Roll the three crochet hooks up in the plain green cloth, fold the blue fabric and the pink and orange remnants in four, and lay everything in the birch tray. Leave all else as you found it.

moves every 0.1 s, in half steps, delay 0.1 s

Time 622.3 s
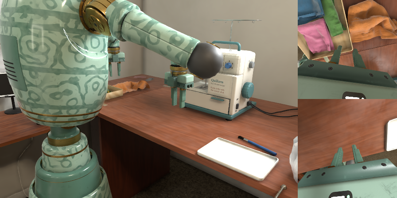C518 R531584480500600500565500424030e538527408 L458577596502600505597497525035e388503606

L535494541512534495500
L535494541510534497500
L533496542510534497500
L535496541512534495500
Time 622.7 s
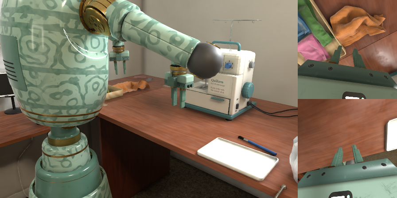C518 R531584480500600500565500424030e538527408 L465576605507599512600493498035e392504606

L535496541510534494500
L536496543510536494500
L536496543510536497500
L534496540510534497500
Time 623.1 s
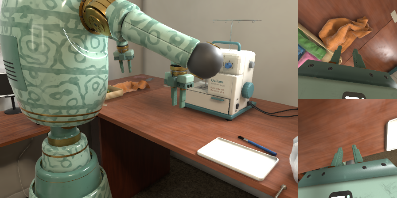C518 R531584480500600500565500424030e538527408 L473576614514598516596491472035e395506606

L529496531509526495500
L518496521507518496500
L509496511
hold
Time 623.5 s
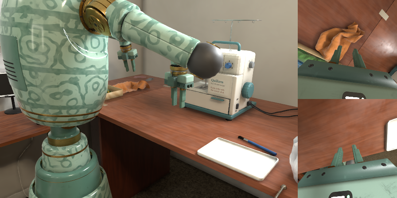C518 R531584480500600500565500424030e538527408 L478575619518597519590491458035e397507606

L500500500500500500500
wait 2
L507504502503508497500
L515508503506516498500
L525514502509522495500
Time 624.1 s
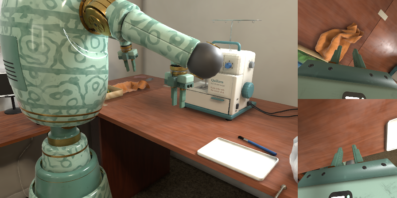C518 R531584480500600500565500424030e538527408 L479576619519596519589491456035e397507606

L532516504510526494500
L535518507510530494500
L535518507513530494500
L534518506513530494500
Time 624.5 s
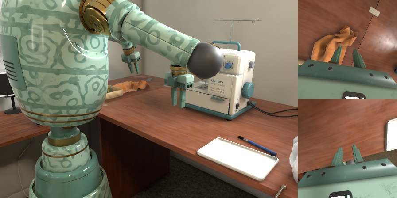C518 R531584480500600500565500424030e538527408 L486580621527594521577492437035e401512605

L534518506512530492500
L534518506512530492500
L535518504512530492500
L535518504512528492500e519510494
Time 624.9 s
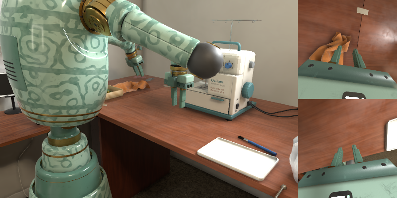C518 R531584480500600500565500424030e538527408 L493584622536590523561495421035e404516603

L535518504510528494500
L527512504509524495500
L517508501507516496500
L507502502
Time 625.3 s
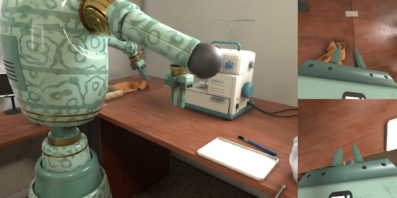C518 R531584480500600500565500424030e538527408 L500587623544587522545499411035e407518602

L503500500502502499500
hold
hold
L501504504497496505497
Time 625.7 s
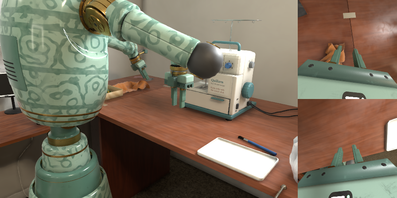C518 R531584480500600500565500424030e538527408 L501588623545587522543500410035e408518602

L505510509492492512500
L509514513488488520500
L511516517487486524500
L513518518485484526500
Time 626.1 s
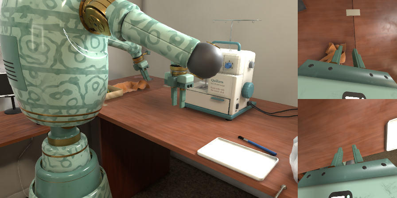C518 R531584480500600500565500424030e538527408 L503591626532593518550499413032e418518599

L511520517487484524500
L509524511490488519500
L505532506492492512500
L500540503
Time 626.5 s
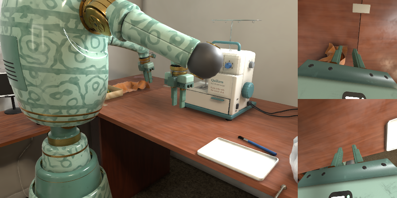C518 R531584480500600500565500424030e538527408 L505597628517598511558499418032e435521588

L498540501500498503500
L498534501
L500524500
hold
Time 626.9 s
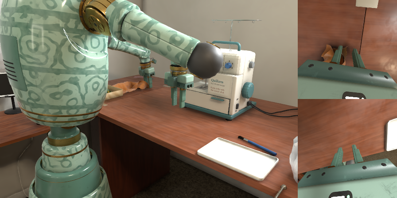C518 R531584480500600500565500424030e538527408 L505604628515598511558500419032e444525579

L498502501
hold
hold
L500498500500500500496
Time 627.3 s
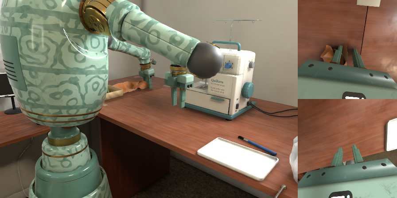C518 R531584480500600500565500424030e538527408 L505604628515598511558500419032e444525578

L498498501
L497498503500500500496
hold
L497500503500500500496
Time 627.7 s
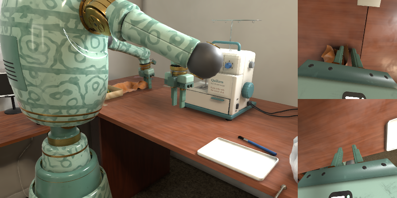C518 R531584480500600500565500424030e538527408 L504604629515598511558500419024e444525578

L497500503
L497500503500500500496
L497498503
L497498503500500500496
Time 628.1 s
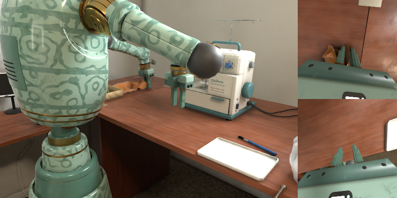C518 R531584480500600500565500424030e538527408 L504604629515598511558500419016e445525578

L495498504
L495498504500500500497
L497500503
L497500503500500500497
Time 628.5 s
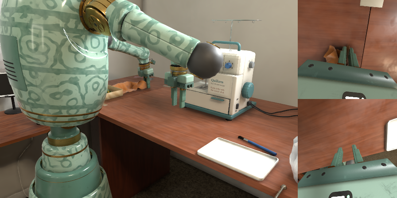C518 R531584480500600500565500424030e538527408 L503604630516598511558500419008e444525578

hold
L497498503500500500497
L497498503
hold
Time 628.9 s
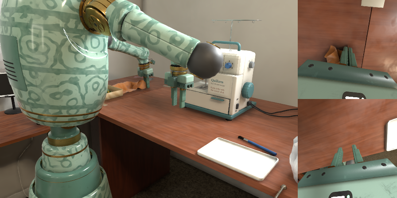C518 R531584480500600500565500424030e538527408 L503604631516598511558500419002e444525579

L498500501500500500506e492500506
Le492500506
hold
L499498498
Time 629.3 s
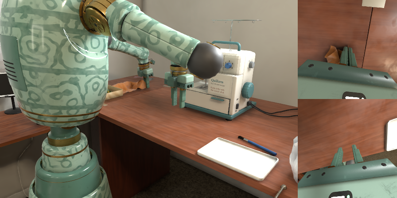C518 R531584480500600500565500424030e538527408 L503604631515598511558500419002e443525580

Le499500498
hold
R499500498
hold
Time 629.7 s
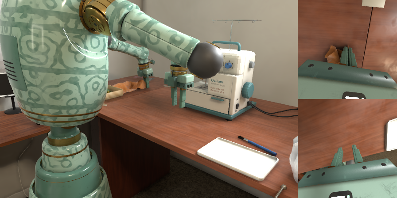C518 R531584480500600500565500424030e538527408 L503604631515598511558500419002e443525579

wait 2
L503482497502496499500
L505464490502492499500
L503446482503490497500
L504432473502486496500
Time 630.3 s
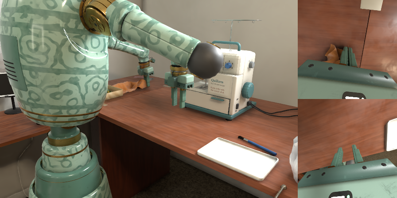C518 R531584480500600500565500424030e538527407 L503600630516598513561500421002e434522589

L504426471502484496500e460452542
L505426469502484496500e473450530
L507428465500482497500
L510428460497478497500
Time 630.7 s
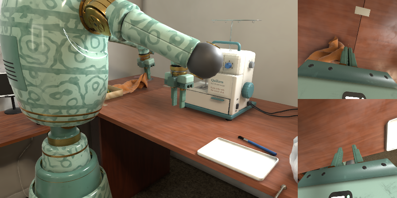C518 R531584480500600500565500424030e538527407 L505584623517597517570500428002e427512596

L512432456495474497500
L512434453492474497500
L514436451492474497500
L514436451492474497500
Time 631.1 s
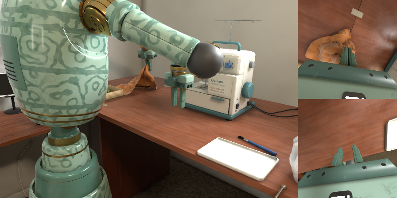C518 R531584480500600500565500424030e538527407 L507570614517597516582495443002e426504598

L513438450492474497500
L513438450492474497500e512456495
L513438450492474497500e510454494
L511438448492474497500e512456492
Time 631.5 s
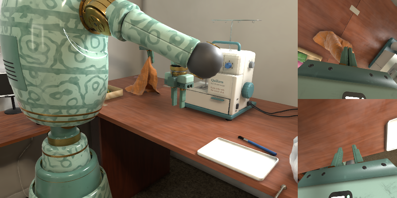C518 R531584480500600500565500424030e538527407 L510557603517598514591490460002e428495597

L507442444492474497500e509460492
L503444442492474499500e511454488
L499446440493474501500e514454486
L495448439493472504500
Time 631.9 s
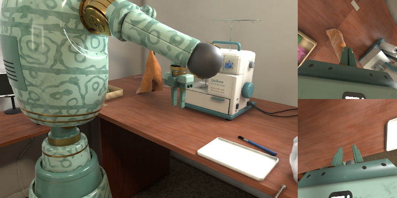C518 R531584480500600500565500424030e538527407 L511544591516598512597486479002e431485595

L491450437493472504500
L491450437493472504500
L490452435493472504500
L490452435493472504500
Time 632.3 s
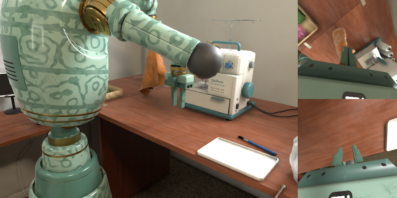C518 R531584480500600500565500424030e538527407 L509534578512599510599488500002e433476591

L485454434491470502500
L480458433491470502500
L473462434493472504500
L467468434494476505500
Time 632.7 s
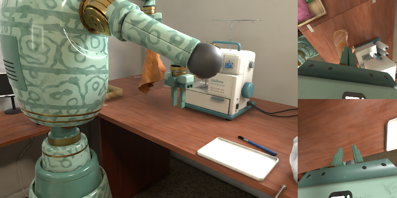C518 R531584480500600500565500424030e538527407 L506525563509599507597490522002e434466586

L461474433494478505500
L456480435494478505500
L450484438494478505500e484458482
L448486439494480505500
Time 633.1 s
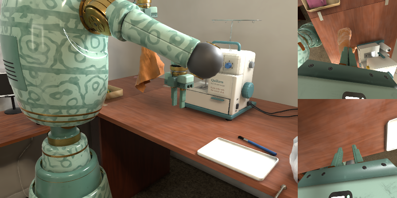C518 R531584480500600500565500424030e538527407 L497520550504600504592495539002e431457582

L447488438495480504500
L448488439495480504500
L459490451495484504500
L470492465497490503500
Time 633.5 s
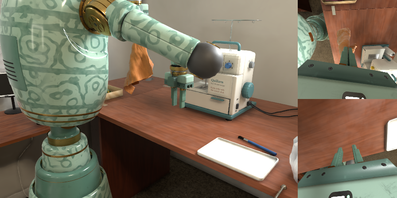C518 R531584480500600500565500424030e538527407 L486517537501600501585498552002e428450578

L484496482498494501500
L495498494498498501500
hold
L500500500
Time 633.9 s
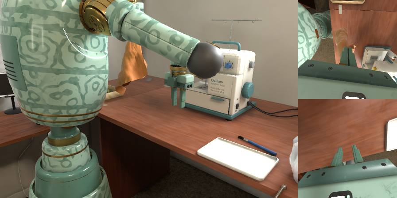C518 R531584480500600500565500424030e538527407 L483516533500600500583500555002e427449578

hold
hold
hold
hold
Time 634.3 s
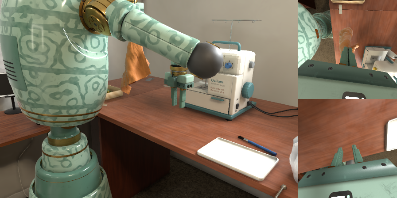C518 R531584480500600500565500424030e538527407 L483517533500600500583500555002e427449578

hold
hold
hold
hold
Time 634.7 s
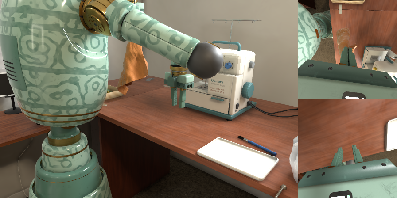C518 R531584480500600500565500424030e538527407 L483517533500600500583500555002e427449578

hold
hold
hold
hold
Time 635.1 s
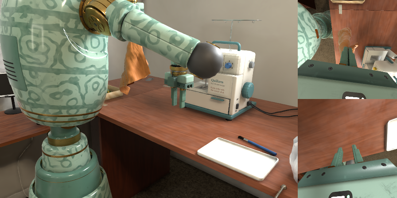C518 R531584480500600500565500424030e538527407 L483517533500600500583500555002e427449578

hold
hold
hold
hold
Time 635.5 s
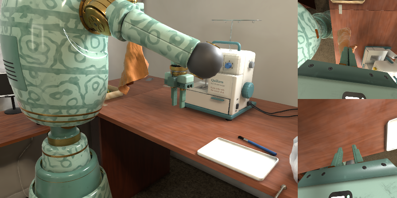C518 R531584480500600500565500424030e538527407 L483517533500600500583500555002e427449578

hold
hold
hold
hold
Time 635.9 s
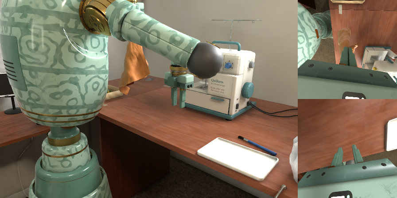C518 R531584480500600500565500424030e538527407 L483517533500600500583500555002e427449578

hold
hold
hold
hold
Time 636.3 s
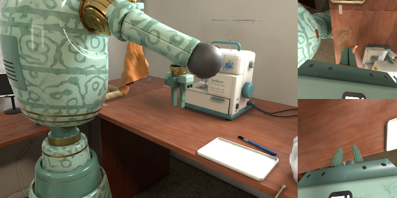C518 R531584480500600500565500424030e538527407 L483517533500600500583500555002e427449578

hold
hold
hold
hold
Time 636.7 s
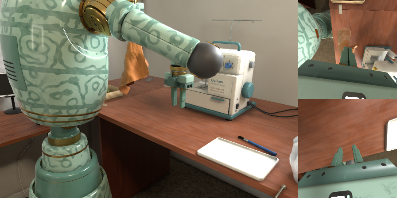C518 R531584480500600500565500424030e538527407 L483517533500600500583500555002e427449578

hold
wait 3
R500496503504492499510
R501492507507484496500
R499488511512478495500e493502485
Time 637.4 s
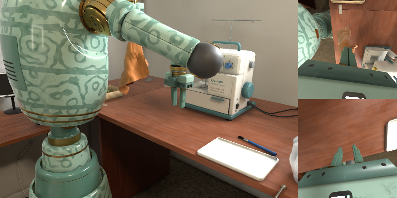C518 R531583480501600502568501426040e538526407 L483517533500600500583500555002e427449578

R499484514515472493500
R498484513516470491500
R499484511518470493500
R499482514518470493500
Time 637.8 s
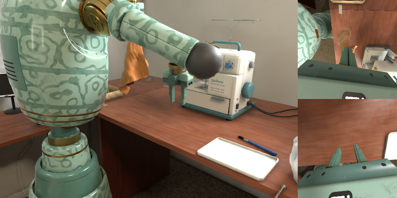C518 R531580483504599514581504441040e536525402 L483517533500600500583500555002e427449578

R499482514516470491500
R497484515518470493500
R497484515518470493500
R496484514518470493500
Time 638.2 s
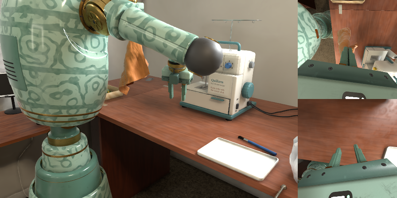C518 R531577486505596528592506462040e535522398 L483517533500600500583500555002e427449578

R497482515516470491500
R496484514516470491500
R496484514518470493500
R495484515518470493500
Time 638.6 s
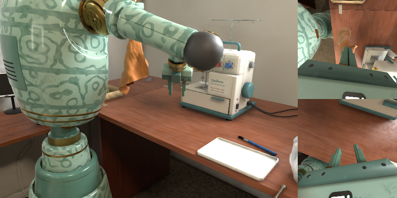C518 R530574489503591541599503484040e533517394 L483517533500600500583500555002e427449578

R495484515516470494500
R492486515518470500500
R490486516519472507500
R490484516521474509500
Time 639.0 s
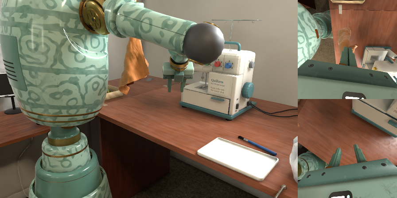C518 R529570493495585553600502506040e533513392 L483517533500600500583500555002e427449578

R490484516521472509500
R490486513521472509500
R489486515520472512500
R489486515520472512500
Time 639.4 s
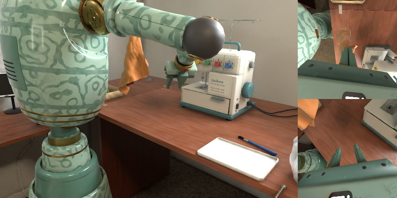C518 R527567496478575562596506526040e532512391 L483517533500600500583500555002e427449578

R489484515522472510500
R489484515521474509500
R488486513521474509500
R488486513522472510500
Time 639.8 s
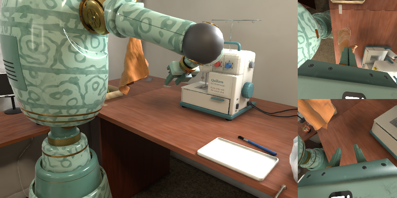C518 R525564499460563567589508546040e532517393 L483517533500600500583500555002e427449578

R489484515520472512500
R489482515520472512500
R488484513522474510500
R488486510521474509500
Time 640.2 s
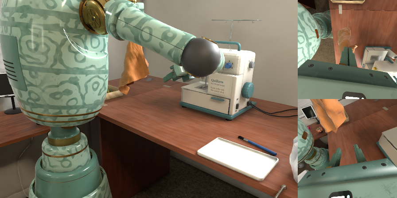C518 R523561502444550566578506562040e533524397 L483517533500600500583500555002e427449578

R489486509521474509500
R492488509515478508500
R494492508511486507500
R497494503505492503500
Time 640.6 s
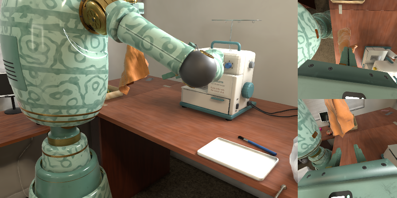C518 R521558504428535560565501576040e533533404 L483517533500600500583500555002e427449578

hold
hold
hold
R488498508500500500496
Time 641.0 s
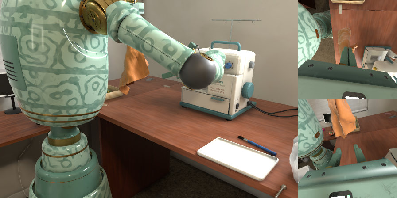C518 R521558505427534559563500578040e533533405 L483517533500600500583500555002e427449578

R473494515
R461488522
R454486526
R451490532499498498500
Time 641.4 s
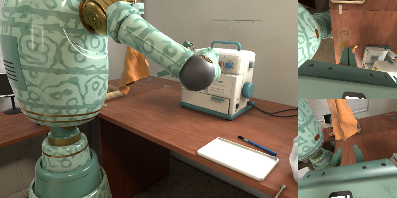C518 R513556509427534559563500578036e533535407 L483517533500600500583500555002e427449578

R451494532
R452502533500500500497
R455508533501500502497
R465508527
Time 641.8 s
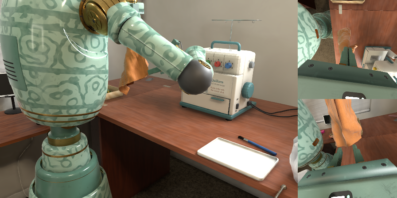C518 R503556516426534558562500579033e533540412 L483517533500600500583500555002e427449578

R476506518
R487504509
hold
hold
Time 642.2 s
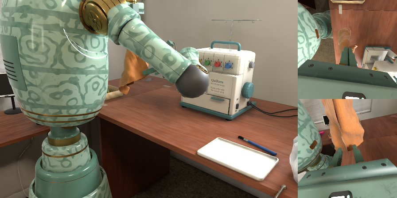C518 R500557519426534558562500579033e532542415 L483517533500600500583500555002e427449578

hold
R499500498500500500496
hold
R500498500499500498496
hold
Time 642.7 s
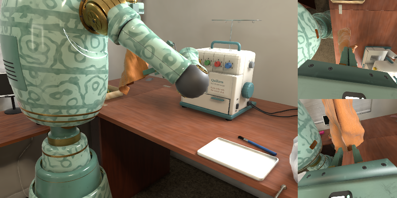C518 R500557519426534558562500579025e532542415 L483517533500600500583500555002e427449578

R500500500500500500496
R499500498
R499498498500500500496
hold
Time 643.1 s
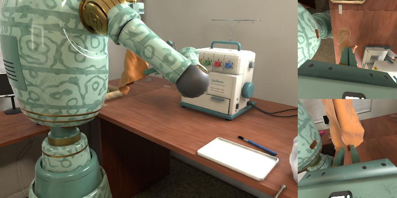C518 R500557519426534558562500579017e532542415 L483517533500600500583500555002e427449578

R500500500500500500496
hold
R500500500500500500497
hold
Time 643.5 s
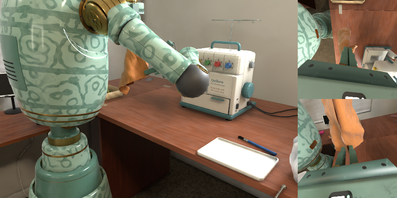C518 R500557519426534558562500579009e532542415 L483517533500600500583500555002e427449578

R497498500502500499497
hold
R500500500500500500497
R500500500
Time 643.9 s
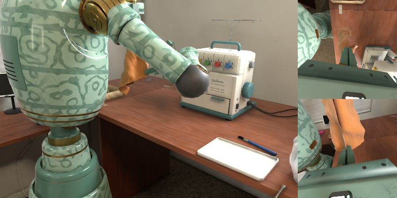C518 R500557519426534558562500579002e532542415 L483517533500600500583500555002e427449578

hold
hold
hold
R499498498500500500506
hold
